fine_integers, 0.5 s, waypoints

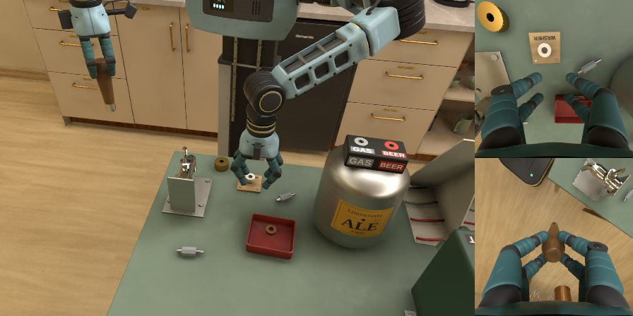R 475 -204 1108, 0 0 -100, 78 62 0, 11, tips 19 -14 130, 19 13 130, -19 12 130, -19 -13 130. L 486 150 899, 1 1 -100, -8 100 1, 34, tips 19 25 131, 19 -25 131, -19 -25 131, -19 25 131. Camera 1074 232 1464, -74 -16 -65, -25 97 4
47471,-20449,110791,-13696,-28256,-62,1113,1869,-1445,12994,1857,1288,12977,-1857,1161,12984,-1857,-1279,13017,48599,14995,89897,-1277,31288,95,3428,1861,2499,13072,1857,-2549,13109,-1857,-2490,13075,-1857,2536,13115

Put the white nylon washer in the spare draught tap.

47469,-20425,110791,-13695,-28257,-77,26,1794,-657,12638,2257,-103,12304,-1457,-33,12401,-1457,11,12437,45368,13266,89560,-1158,31385,-12,3465,1861,2505,13068,1857,-2593,13102,-1857,-2501,13069,-1857,2588,13107
